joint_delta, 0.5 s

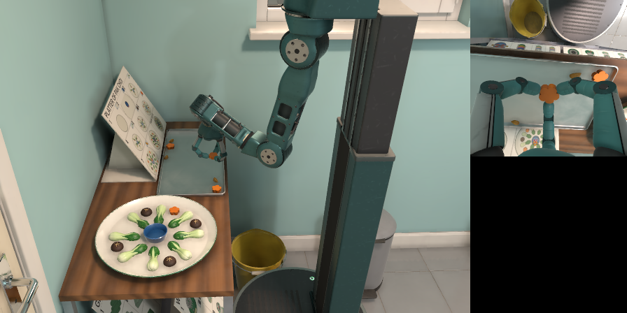R joints 29 5 112 -42 -107 -111, 327 -217 63, 1 0 -100, 41 91 0, 28, tips 0 -23 136, 20 11 136, -19 11 136. Torso joints 690. Base. Camera 300 1148 935, -3 -84 -54, -100 3 1

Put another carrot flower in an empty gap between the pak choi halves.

R446488516504507475498t500501500i498499499m502500500 B500500500
